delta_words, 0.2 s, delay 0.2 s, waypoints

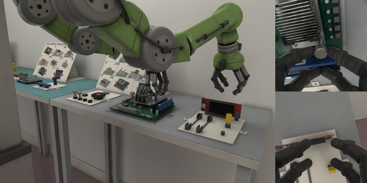R 338 172 741, 30 90 30, 71 0 -71, 30, tips 18 -23 147, 18 23 147, -18 23 147, -18 -23 147. L 96 237 902, 15 98 -15, 73 0 68, 18, tips 20 16 146, 18 -18 146, -18 -7 146, -18 8 146. Base. Camera 1192, 0 25 97, 100 -1 0

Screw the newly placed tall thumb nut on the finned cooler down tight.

R away 1 cw 1 open 1t500499500i500501500m500500500r500500500 L right 5 down 1 away 10 ccw 42 open 13t499507500i500495500m500488501r500512501 B500501500
